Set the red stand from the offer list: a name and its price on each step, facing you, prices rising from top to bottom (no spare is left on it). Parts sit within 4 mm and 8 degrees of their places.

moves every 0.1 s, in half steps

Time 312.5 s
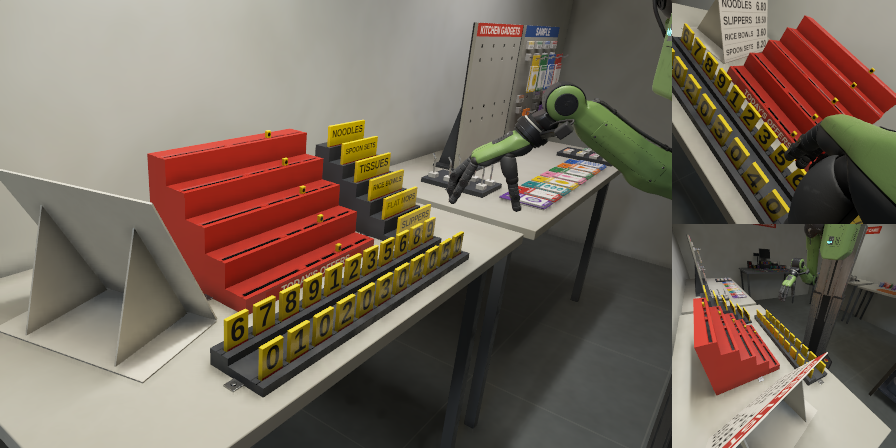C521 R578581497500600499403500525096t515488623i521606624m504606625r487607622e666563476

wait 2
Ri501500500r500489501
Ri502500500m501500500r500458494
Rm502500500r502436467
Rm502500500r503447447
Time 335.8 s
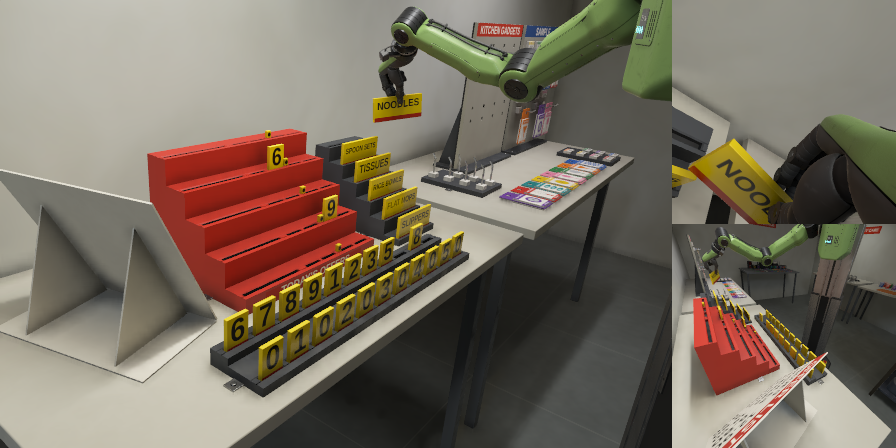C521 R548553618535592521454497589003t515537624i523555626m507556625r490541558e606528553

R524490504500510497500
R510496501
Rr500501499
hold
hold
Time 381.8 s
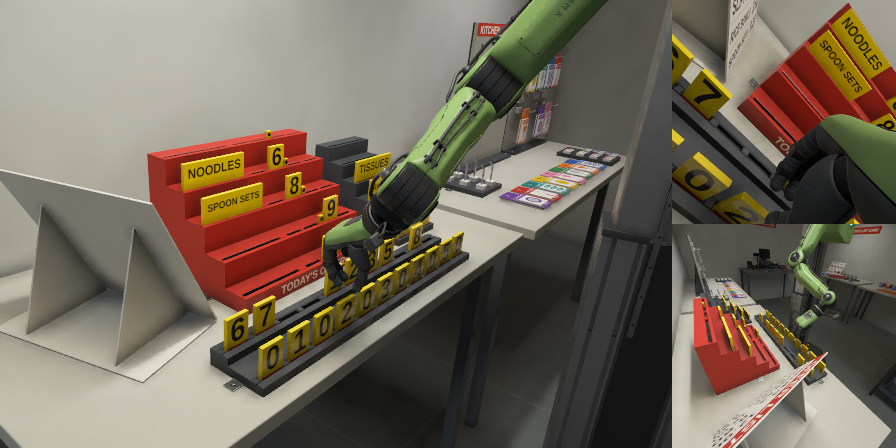C521 R514606456513597521423497563018t515530624i524564626m506563625r490540566e568528484

R498508499501502498500
R497520498500504496500
R497534498500502493500
R498542499498498492500t500505500i500494500m500496500
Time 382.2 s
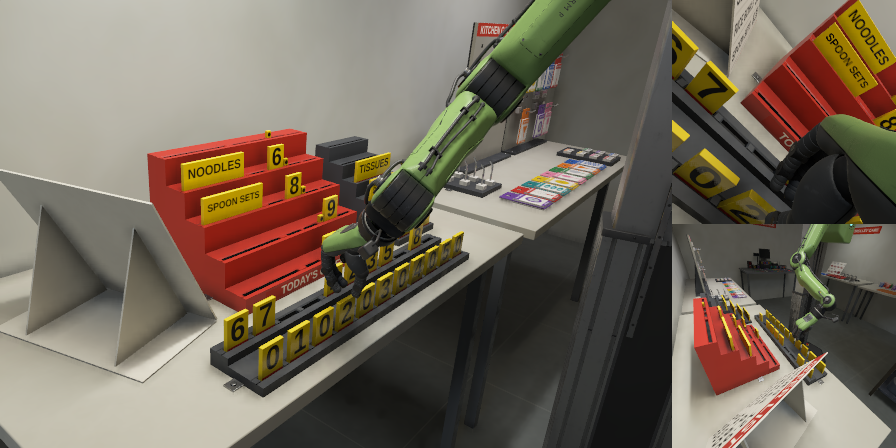C521 R513610456516596521424499564018t515530624i524564626m506563625r490540566e568529481

R499538502497496493500i500493500m500495500
R499528502498496496500t500505500i500493499m500495500
R502516501t500505500i500493499m500495500
Rt500505500i500494500m500495500
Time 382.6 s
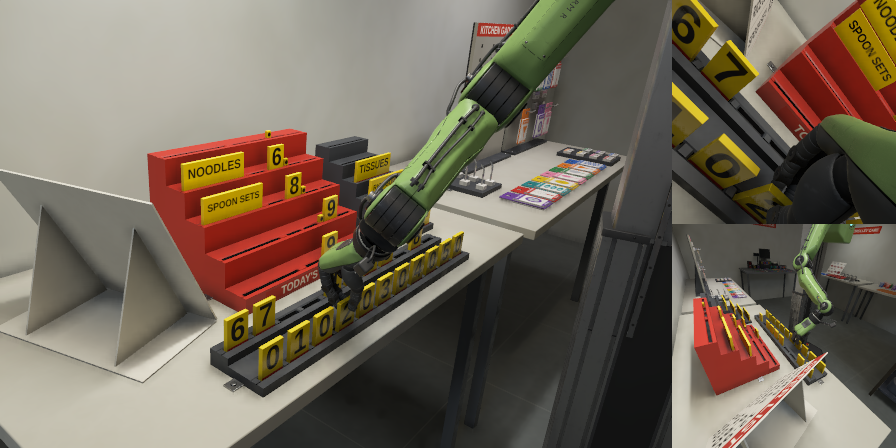C521 R513617456520596520422503563007t515535625i524556625m506558625r490540566e568531477

R500500500500500500500t500500499i500499500m500495500
R500498500t500502499i499498499m500499500
R500482500502502504500t501509498i499495498m500498499r500500499
R497462501504502505500t501515496i499493498m499497498r500500497
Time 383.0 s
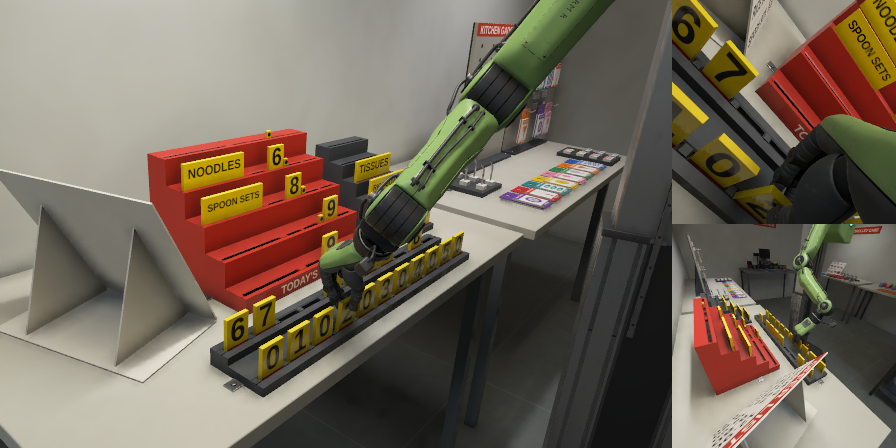C521 R513615456519596520423502563005t515535625i524555626m507555626r490540566e568530478

R479452503508498505500t502518494i498491497m499494496
R459448505511490502500t502516494m499493496r500500497
R438442489509482501500m500492496r500500497
R427440473504476500500i498491497
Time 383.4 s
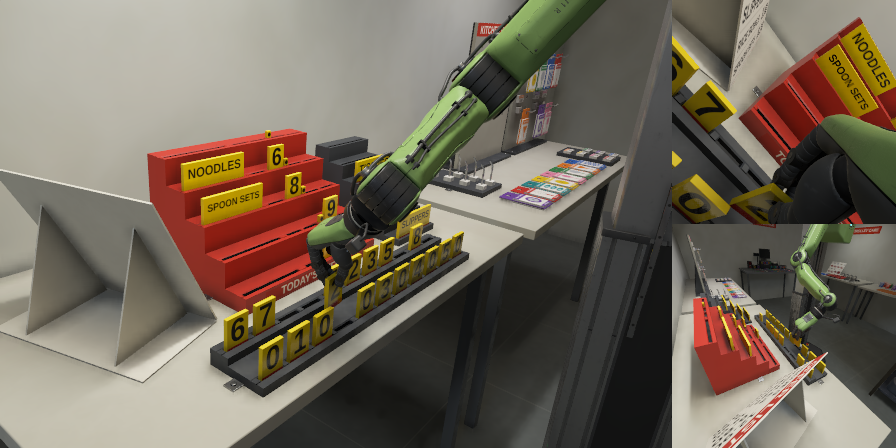C521 R505604456515595527419496558003t515537624i524555626m506556625r490540562e563527480

R422438463504474500500r500500497
R424438459502474501500
R425438458502474501500r500501497
R427438459502474501500
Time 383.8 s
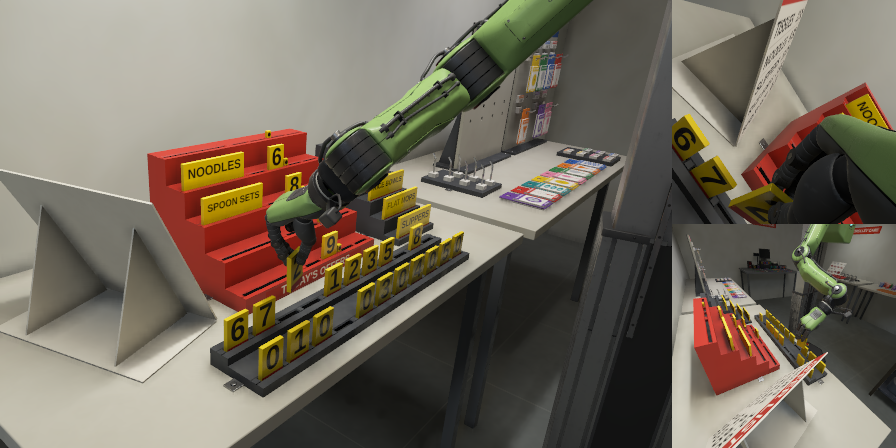C521 R489591448509595531409495541003t515537624i524554626m507556625r490540559e555522475

R428438460502474501500
R435442464501474503500r500501498
R447454471501480503500
R463466479501486503500
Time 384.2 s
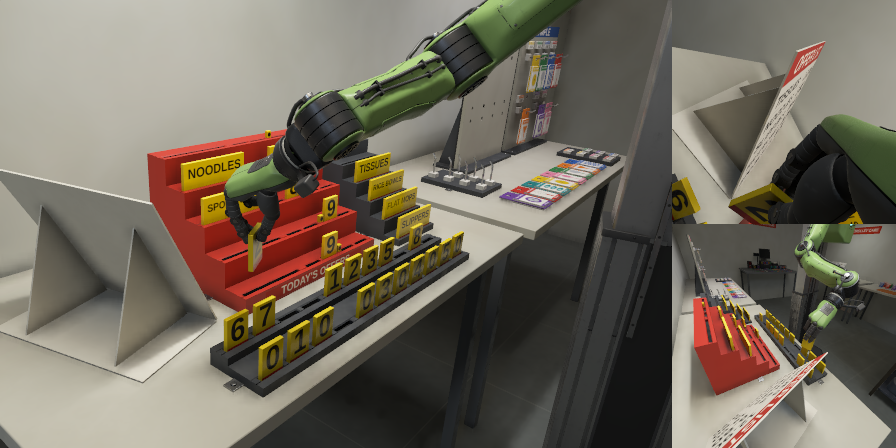C521 R475580440502594533403494525003t515537624i524554626m507556625r490542557e549517470

R483482489r500501499
hold
hold
R500500500
hold
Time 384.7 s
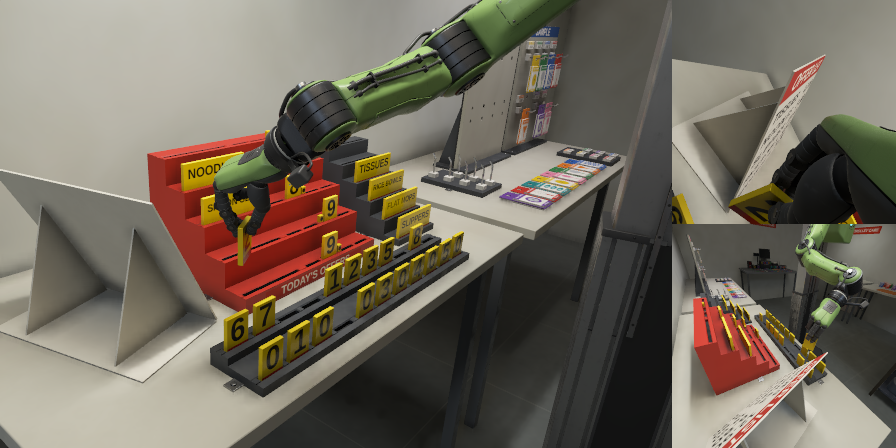C521 R472577439501594533403493522003t515537624i524554626m507556625r490543556e548516470

B499500496
B495500486
B489500470
R503500507 B482501455
